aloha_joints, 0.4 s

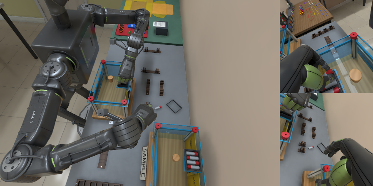R joints 84 86 -71 109 122 -71 -43, 392 -325 311, 4 9 -100, 42 90 9, 64, tips 15 7 124, 23 86 125, 7 86 125, -10 40 66, -21 39 60. L joints 80 22 -80 119 96 -61 10, 256 -77 243, -29 0 -96, 1 100 0, 1, tips 17 -35 124, 16 -59 125, 7 -45 62, -10 -43 56, -22 -42 51. Torso joints 449. Base. Camera 393 -574 892, -3 55 -83, 100 9 3
[1.402, 0.381, -1.405, 2.082, 1.681, -1.060, 0.166, 0.01, 0.017, -0.035, 0.124, 0.016, -0.059, 0.125, 0.007, -0.045, 0.062, -0.010, -0.043, 0.056, -0.022, -0.042, 0.051, 1.474, 1.497, -1.235, 1.897, 2.135, -1.244, -0.752, 0.67, 0.015, 0.007, 0.124, 0.023, 0.086, 0.125, 0.007, 0.086, 0.125, -0.010, 0.040, 0.066, -0.021, 0.039, 0.060, 0.449, 0.000, 0.000, 0.000]

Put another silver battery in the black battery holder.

[1.379, 0.383, -1.426, 2.071, 1.644, -1.046, 0.148, 0.00, 0.017, -0.047, 0.120, 0.018, -0.046, 0.121, 0.007, -0.045, 0.062, -0.011, -0.043, 0.056, -0.021, -0.041, 0.051, 1.474, 1.496, -1.235, 1.896, 2.135, -1.244, -0.752, 0.67, 0.015, 0.007, 0.124, 0.023, 0.087, 0.125, 0.007, 0.087, 0.125, -0.010, 0.040, 0.066, -0.021, 0.039, 0.060, 0.449, 0.000, 0.000, 0.000]
